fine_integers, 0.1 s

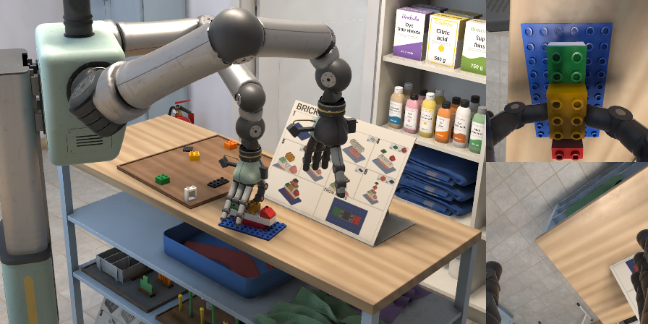R 550 -303 1143, 0 0 -100, 0 100 0, 126, tips 0 -75 145, 23 74 147, 0 74 147, -23 74 147. L 472 30 913, 0 -1 -100, 80 60 0, 26, tips 0 23 128, 23 -87 141, 0 -21 130, -23 -82 144. Base. Camera -65 -1720 1835, 26 88 -39, 96 -28 1
54973,-30269,114268,-1,-31401,-14,12610,0,-7532,14509,2303,7365,14673,0,7364,14673,-2303,7364,14673,47229,2982,91322,14086,27998,-85,2628,0,2283,12823,2303,-8691,14140,0,-2115,12979,-2303,-8170,14393,0,0,0

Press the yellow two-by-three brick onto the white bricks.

55000,-30276,114250,0,-31408,1,12610,0,-7528,14510,2303,7360,14675,0,7360,14675,-2303,7360,14675,47170,3048,90849,14098,27999,-91,1139,0,1138,12298,2303,-8912,13984,0,-207,12018,-2303,-8149,14405,-3,-3,-4
